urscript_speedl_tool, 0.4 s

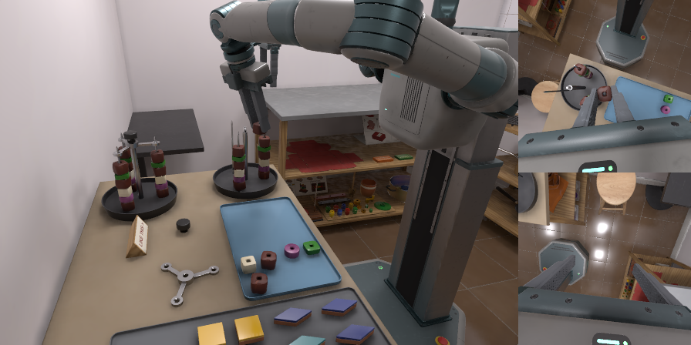R 36 260 1332, 0 100 0, -25 0 97, 128. L 4 277 840, 25 94 21, 67 -1 -75, 29. Base. Camera 496, 0 44 90, 100 -1 0

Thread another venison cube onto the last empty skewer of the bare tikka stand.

speedl(in_tool([0.000, 0.000, 0.000, 0.00, 0.00, 0.00]), a=5) # right
rq_move(0) # right
speedl(in_tool([0.032, -0.225, 0.001, -0.03, 0.01, 0.10]), a=5) # left
rq_move(202) # left
set_base([0.000, 0.000, 0.000])
